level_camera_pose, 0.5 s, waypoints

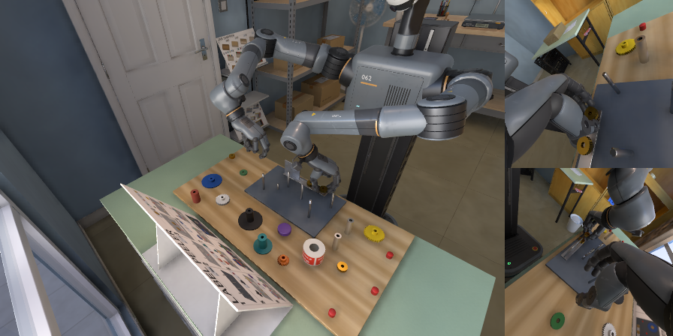R -23 528 735, 0 100 0, 81 0 -59, 45, tips 17 16 124, 26 78 125, 6 78 124, -13 41 66. L 204 615 618, 0 100 0, -100 0 9, 25, tips 17 -26 123, 25 -68 124, 6 -66 124, -13 -41 58. Base. Camera 662, -4 64 77, 100 6 0
R494632434500600500581500441045t500500500i500500500m500500500r500500500 L551654404500600500400500509025t500500500i500500500m500500500r500500500 B500500500

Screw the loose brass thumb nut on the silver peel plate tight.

R494632434500600500581500441046r500500499 L551654404500600500441500419031t500503500i500498500m500496500r500501507
